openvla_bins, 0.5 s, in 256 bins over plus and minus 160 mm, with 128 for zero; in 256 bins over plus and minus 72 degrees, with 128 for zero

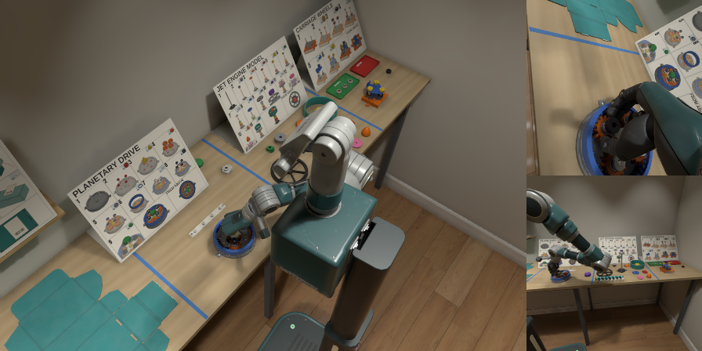R -93 217 1469, 0 62 79, -99 11 -9, 32, tips 15 23 124, 24 70 125, 6 70 125, -10 40 66, -22 39 59. Base. Camera 1351, 0 -61 -79

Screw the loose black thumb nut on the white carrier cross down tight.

126 128 129 128 85 72 51 128 133 128 128 124 128 128 124 127 128 128 128 128 128 128 128 128 128
